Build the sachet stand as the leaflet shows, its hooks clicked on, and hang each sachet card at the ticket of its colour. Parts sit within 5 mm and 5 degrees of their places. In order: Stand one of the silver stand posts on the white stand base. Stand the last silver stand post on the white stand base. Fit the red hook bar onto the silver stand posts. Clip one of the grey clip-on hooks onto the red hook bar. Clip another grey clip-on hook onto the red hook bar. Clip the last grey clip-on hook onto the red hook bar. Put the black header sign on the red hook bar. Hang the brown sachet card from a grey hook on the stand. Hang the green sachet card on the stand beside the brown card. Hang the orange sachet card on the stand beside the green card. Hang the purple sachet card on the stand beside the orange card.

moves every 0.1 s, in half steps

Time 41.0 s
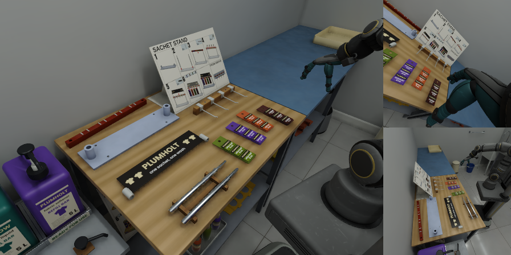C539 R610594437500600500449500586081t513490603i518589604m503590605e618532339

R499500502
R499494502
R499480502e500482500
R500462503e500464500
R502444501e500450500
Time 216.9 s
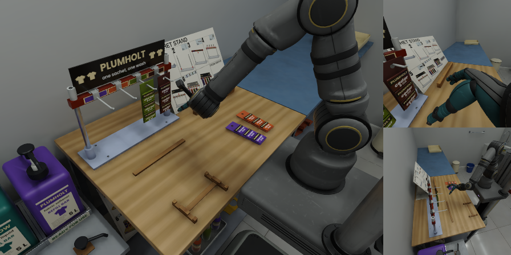C539 R508614428449571548569500573081t513492604i518586605m503586605e562522372

R623536566467502467500
R625538567469502469500
R625540567470502470500
R626542566470502470500
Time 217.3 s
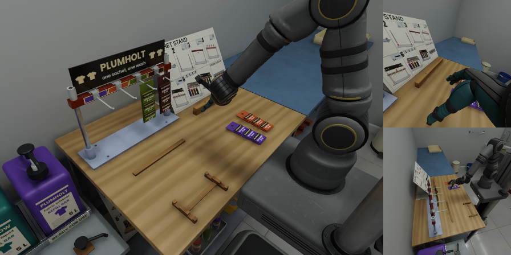C539 R525620437462585536569501572081t513492604i518586605m503586605e569520375

R626544566472502471500
R627546564472500471500
R627546564473500472500
R626546563473500472500
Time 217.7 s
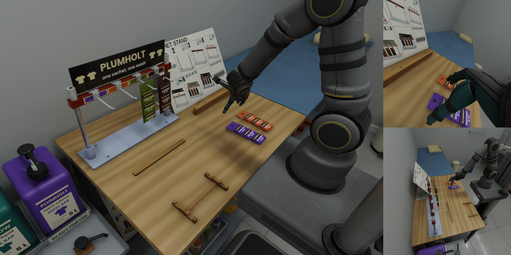C539 R548629448478596520570501571081t513492604i518586605m503586605e570521381

R627548561473502472500
R625548560473502472500
R621548559475502473500
R598548547481500478500
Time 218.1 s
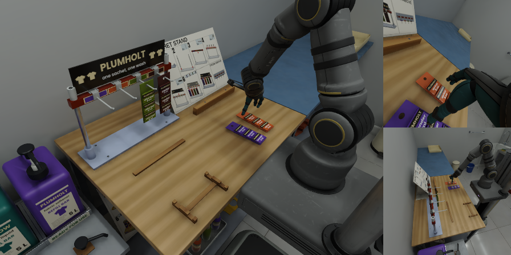C539 R566636456491599507571501571081t513492604i518586605m503586605e570526392

R569548532487500485500
R537534518
hold
hold
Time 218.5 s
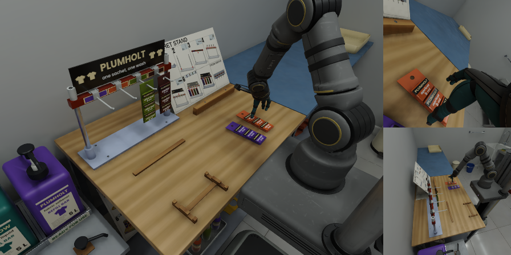C539 R578643461500600500571500571081t513492604i518586605m503586605e569530399

R502502501
hold
hold
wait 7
R499526502t500506500i500495500m500495500
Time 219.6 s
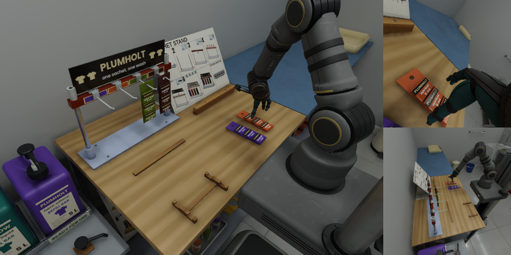C539 R578643461500600500571500571081t513492604i518586605m503586605e569531399

R499552502e466536525
R499570502i500496500m500495500
R500570500t500504500i500496500m500495500
R501550498t500505500i500496500m500495500
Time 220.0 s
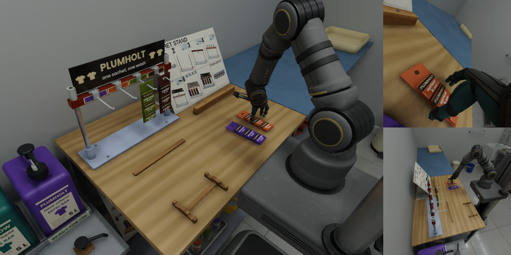C539 R578651462500600500571500571070t513498604i518580606m503581605e563537403

Rt500506500i500496500m500495500
Rt500505500i500496500m500495500
Rt500505500i500496500m500495500
Rt500505500i500496500m500495500
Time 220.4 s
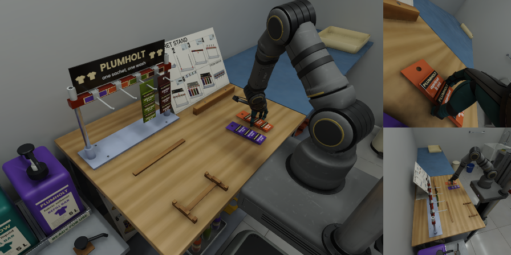C539 R578655462500600500571500570058t513505604i518575606m504576605e561539404

Rt500505500i500496500m500495500
Rt499500500i500501500m500495500
Rt500501500i500499500m500499500
Rt500506500i500496500m500498500
Rt500512500i500493500m500497500
Rt501514499i499492500m500496500
hold
Ri499491500m500495500
Ri500491500m500494500
R497490500
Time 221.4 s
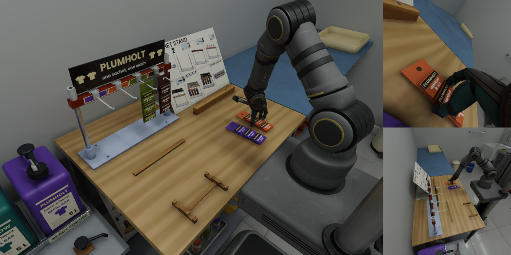C539 R578655462500600500571500571054t513508604i518574605m503574605e561539404

R491466498502500501500
R469444491507500508500
R437428480515500517500
R410422469522500524500
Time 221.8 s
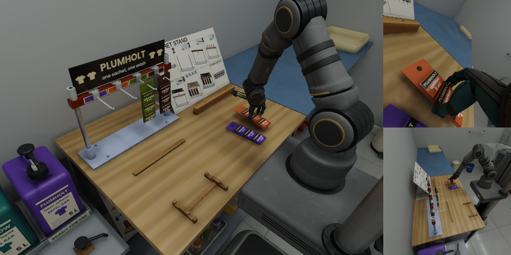C539 R572647460495600505571500571054t513507604i518573605m503574605e563534400

R394420464527498528500
R389422461528498529500
R387426460527498531500
R387430454527500531500
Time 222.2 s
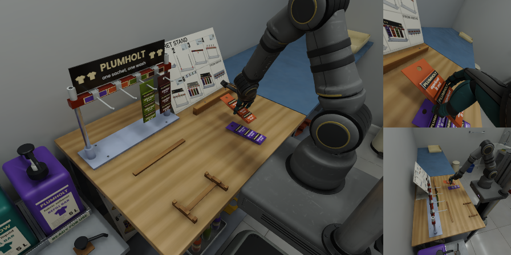C539 R554634454479596520570500571054t513507604i518573605m503574605e565525387

R385434450527500531500
R385438443529498532500
R384442437529498532500
R386448431530498530500
